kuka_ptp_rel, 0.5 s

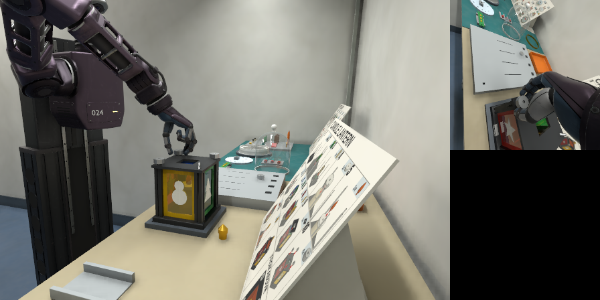R joints 126 26 -134 126 67 -27 55, 411 -1 134, 0 -7 -100, 55 83 -6, 26, tips 12 20 104, 20 59 105, 5 59 106, -8 34 52, -18 33 47. Torso joints 641. Base. Camera 900 -563 287, -51 84 -20, 85 52 2

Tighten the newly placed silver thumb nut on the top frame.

PTP_REL {A1 -14.16, A2 7.77, A3 15.95, A4 -11.39, A5 43.50, A6 -12.48, A7 -73.15}
SET_ring({ring_x 0.1, ring_y -0.1, ring_z 3.1})
SET_little({little_x -0.6, little_y 0.0, little_z 1.2})
